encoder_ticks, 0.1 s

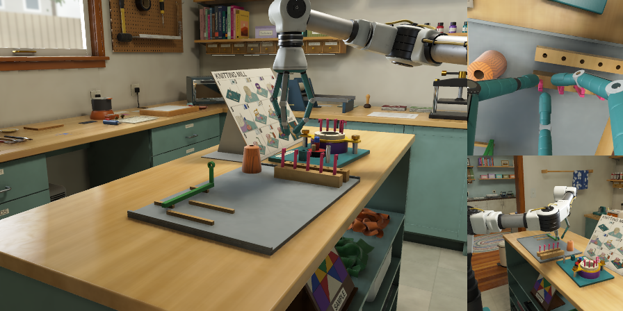R joints 101 51 -81 87 -87 104 66, 572 -258 128, -1 0 -100, -87 50 0, 18, tips 0 -15 200, 14 7 199, -13 8 200. Torso joints 279. Camera 278 780 311, 39 -89 -23, -92 -40 -1
3199,2634,1125,3038,1054,3230,2800,18,0,-15,200,14,7,199,-13,8,200,279

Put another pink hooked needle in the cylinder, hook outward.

3174,2609,1120,3043,1041,3199,2861,18,0,-15,200,14,7,199,-14,7,200,279
